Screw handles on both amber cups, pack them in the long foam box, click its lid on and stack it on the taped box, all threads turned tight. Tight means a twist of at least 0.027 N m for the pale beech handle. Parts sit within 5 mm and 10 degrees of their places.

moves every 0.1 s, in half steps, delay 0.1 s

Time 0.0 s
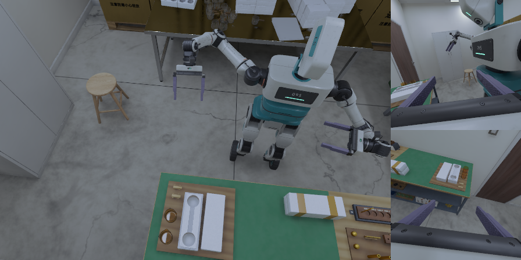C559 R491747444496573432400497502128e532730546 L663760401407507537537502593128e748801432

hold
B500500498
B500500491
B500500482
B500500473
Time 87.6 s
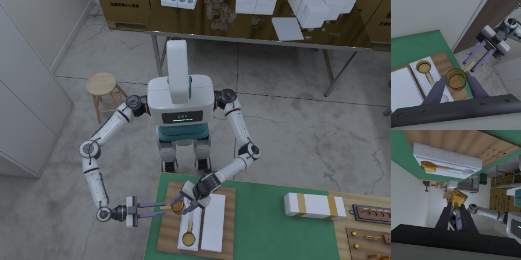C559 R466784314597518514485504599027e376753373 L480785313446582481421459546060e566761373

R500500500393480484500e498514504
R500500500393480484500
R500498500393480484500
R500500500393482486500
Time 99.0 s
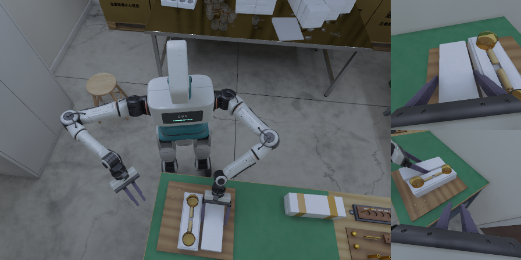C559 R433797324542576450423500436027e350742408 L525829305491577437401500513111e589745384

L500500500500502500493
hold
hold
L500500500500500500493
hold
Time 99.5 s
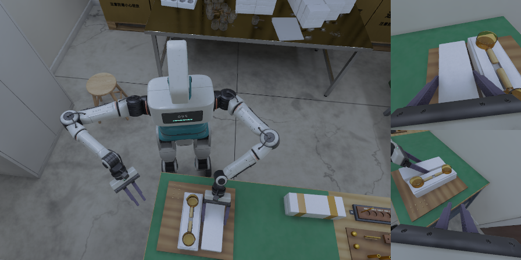C559 R433798324542576450423500436027e350742408 L525829305491577437401500514104e589745384

L500500500500500500493
hold
L500500500500500500493
L500484500
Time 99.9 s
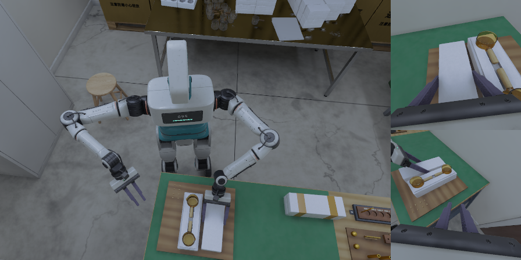C559 R433797324542576450423500436027e350742408 L525829305491577437401500514100e589745384

L500460500
L498430500500498500500
L492408502e500444508
L476400503e490438503
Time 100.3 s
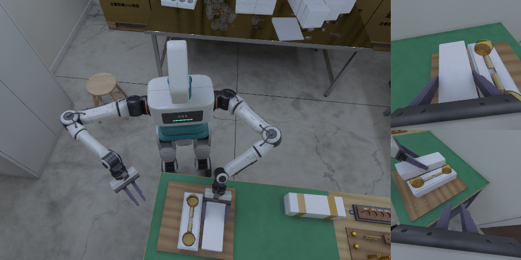C559 R433798324542576450423500436027e350742408 L525818305491577436401500513099e590741385

L456406503e474448493
L434434504500498500500e455464477
L414474503e434482462
L412508503498498500500
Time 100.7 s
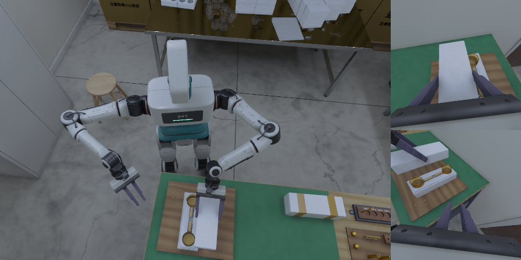C559 R433797324541576450423500436027e350742408 L513801306492577437401500513099e585730384

L424528504
L438532502
L452524503
L468512502500498500500
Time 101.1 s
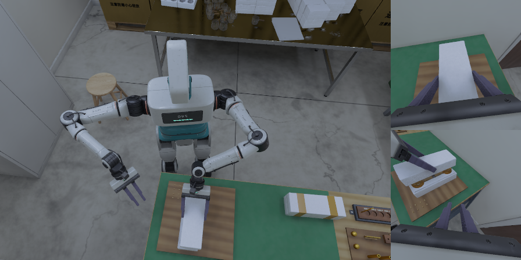C559 R433798324541576450423500436027e350742408 L497806307493577436401500512099e571732376

L486504501
hold
hold
hold
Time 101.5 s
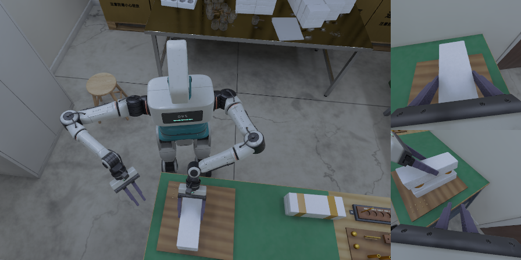C559 R433797324542576450423500436027e350742408 L495807307493577436401500511099e567733374

L500516498
L500530498
L500538498502500500500e494514496
L498536500
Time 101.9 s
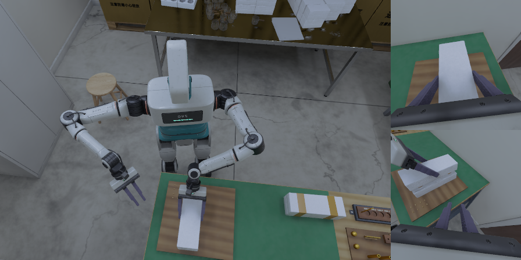C559 R433798324542576450423500436027e350742408 L495812307493577436401500511100e567735374

L498528500
L500522500
L502516500
L500512498
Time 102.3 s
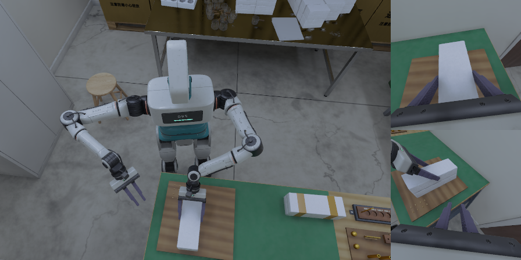C559 R433797324542576450423500436027e350742408 L495818307493577437401500511101e565738373

L500512498
L500518498
L500522498
L502524498
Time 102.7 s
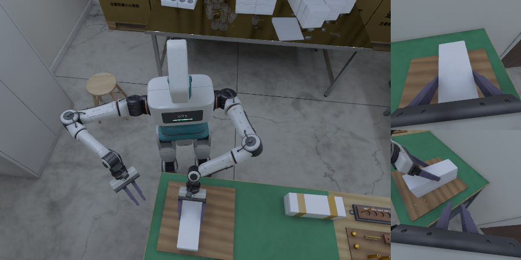C559 R433797324542576450423500436027e350742408 L494818307493577436401500511101e565739373

hold
hold
hold
L502514500
L500500500
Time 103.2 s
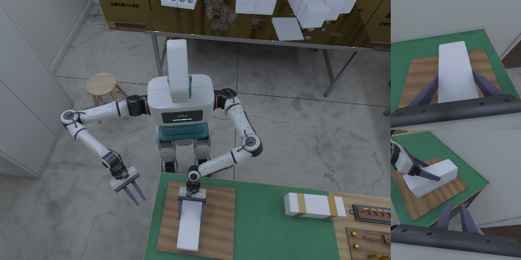C559 R433797324542576450423500436027e350742408 L494818306493576435401500511101e565740373

L500480500
L500460500e506468506
L500448500
L500456502
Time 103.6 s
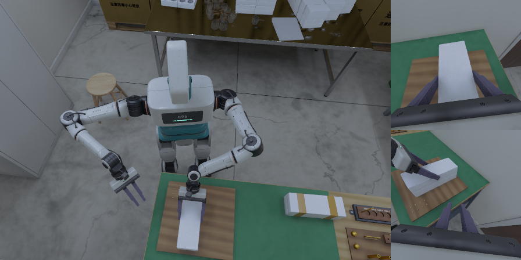C559 R433798324542576450423500436027e350742408 L494814306493577437401500511101e566737373

L500474500
hold
hold
hold
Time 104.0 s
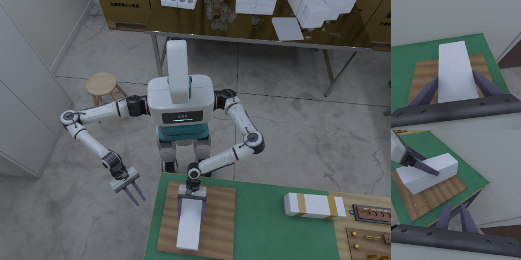C559 R433797324542576450423500436027e350742408 L494808306493577437401500511101e566733374

L512474497498494502500
L531450492496486502500
L557444485494478502500
L581454483494472502500e533476520
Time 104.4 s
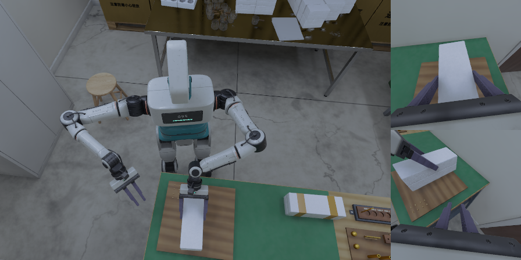C559 R433797324542576450423500436027e350742408 L499801305497576435400499504101e568731375

L593464483494470502500e539480522
L597470486494470502500e539486522
L599476490496472502500e541490524
L601482494496472502500e541496524
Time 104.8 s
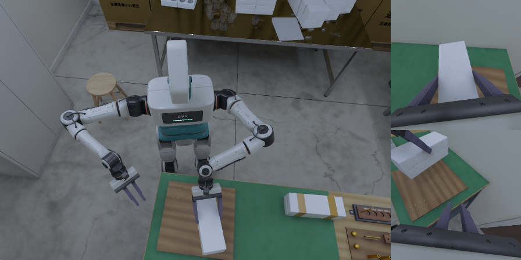C559 R433797324542576450423500436027e350742408 L519794302511573433402497482101e576727380

L602486496496472500500e539498524
L602488498498472500500e539498526
L602490502498474500500e537500526
L600492504498474500500e536500528
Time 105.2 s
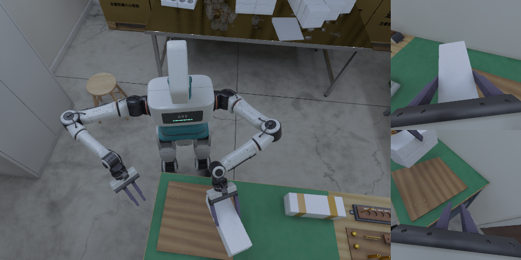C559 R433798324542576450423500436027e350742408 L542791301524572435408496462101e585726385

L602492508498474500500e534502528
L602492508498472500500e534504528
L599496512500472502500e532504528
L599498514500474500500e528502528
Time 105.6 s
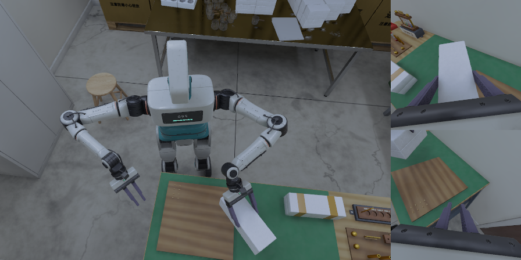C559 R433797324542576450423500436027e350742408 L564790303536571440417495444101e593727392

L601498514500474500500
L599498516500474500500
L599500520502474500500
L599500522502474500500
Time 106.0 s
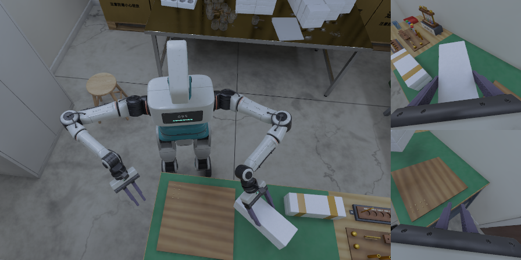C559 R433798324542576450423500436027e350742408 L586790306547572449430495429101e600728398

L597500524502474502500
L597500524502474502500e519502525
L597502526502474500500e515502521
R500500500 L597500526502474500500e513506517
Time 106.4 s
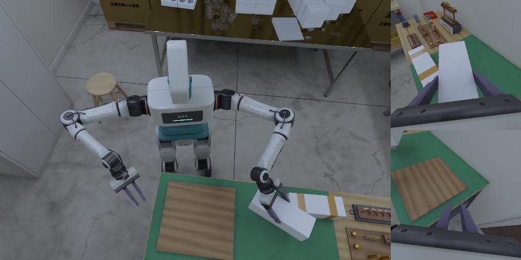C559 R433797324542576450423500436027e350742408 L608790311555574460446495416101e604730404

L595502527502474500500e513508517
L594502529502474500500e511506517
L594502529502474502500e507506510
L594500529504474502500
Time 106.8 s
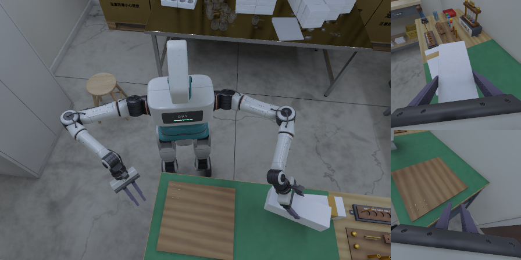C559 R434798324542576450423500436027e350742408 L629791317560575473463497407101e607732407

L594500529504476502500
L591500527502478500500
L581496523502480500500
L571496518502482500500
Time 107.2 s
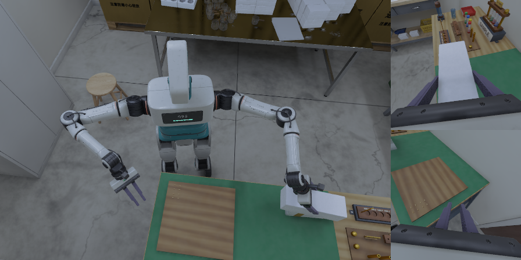C559 R434797324542576450423500436027e350742408 L649791324563577486481498402101e608733408

L555496513502486500500
L541496510502490500500
L524496505
hold
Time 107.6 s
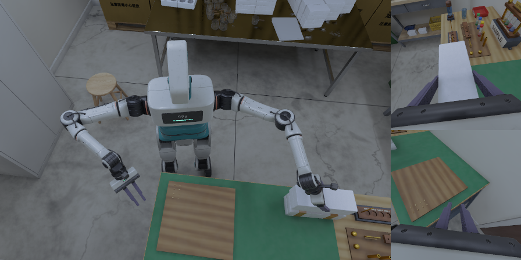C559 R434797324542576450423500436027e350742408 L661791326563578494490500400101e606735405

hold
L498498500
L500500500
L500510500500498500500
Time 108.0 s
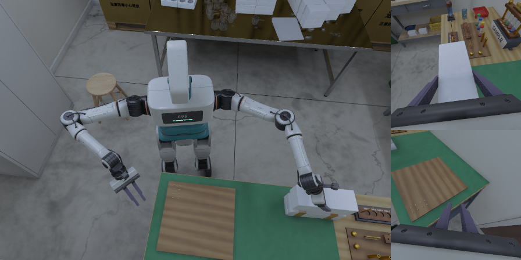C559 R434797324542576450423500436027e350742408 L661791326563578494490500400101e606735405

L502520500500496498500
L502526500500496498500
L502524500
L500520500
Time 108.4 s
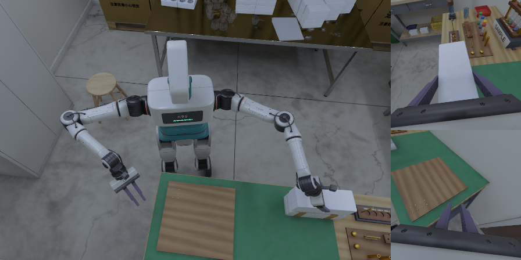C559 R434797324542576450423500436027e350742408 L661795326564577495492500400101e606736404

L500514500
L500506500
L498502502500500500500
hold
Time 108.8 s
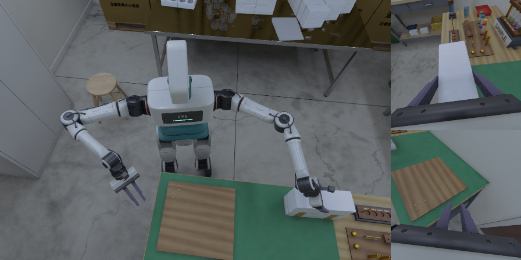C559 R433797324542576450423500436027e350742408 L661798326564576495493500400101e606738403

hold
L500502500
L500502500500498502523
hold
hold
